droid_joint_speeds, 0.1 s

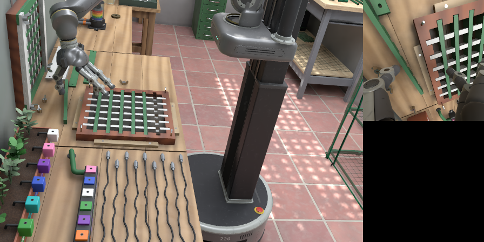R joints 17 77 52 71 -73 78 -146, 671 141 850, -18 6 -98, -93 32 19, 117, tips 0 -71 176, 30 125 157, 0 69 178, -30 125 157. Torso joints 850. Base. Camera 512 1468 1600, -16 -83 -54, -99 10 13

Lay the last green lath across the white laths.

[-0.02, 0.00, -0.03, -0.10, -0.01, 0.03, -0.17, 0.32, 0.000, 0.012, 0.000, 0.000, 0.000, 0.000, 0.000, -0.023, -0.001, 0.000, 0.000, 0.000, 0.000, 0.000, 0.000, 0.00]
